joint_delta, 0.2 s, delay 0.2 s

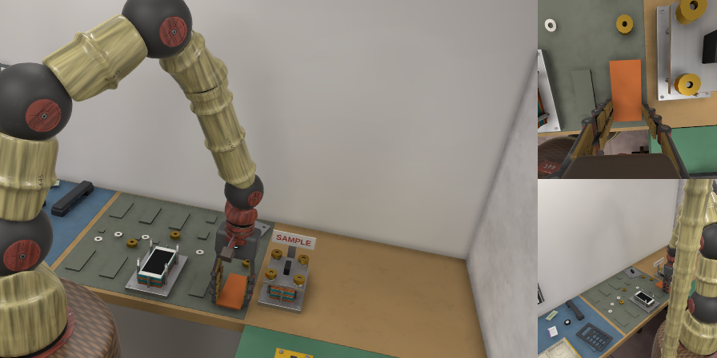R joints 20 12 39 103 0 25 -40, 467 -161 25, 0 0 -100, 33 -94 0, 56. Torso joints 206. Base. Camera -430 -691 883, 78 41 -47, 52 -85 12

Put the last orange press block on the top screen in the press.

R502499500500503501497515 B500500500
